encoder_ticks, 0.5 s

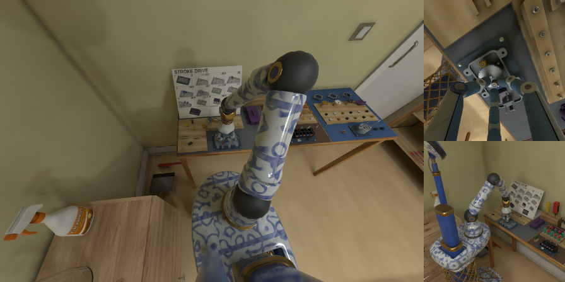R joints 36 33 32 122 -30 33 86, 441 -52 40, 0 2 -100, 37 -93 -1, 16, tips 0 -16 147, 14 8 146, -14 8 147. Torso joints 527. Base. Head -14 57. Camera 8 134 727, 52 -13 -84, -25 -97 0
2452,2419,2413,3435,1708,2424,3030,16,0,-16,147,14,8,146,-14,8,147,527,0,0,2048,1884,2700

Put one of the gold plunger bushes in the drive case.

2410,2464,2496,3322,1680,2535,2895,22,0,-20,147,16,10,146,-17,10,147,527,0,0,2048,1883,2700
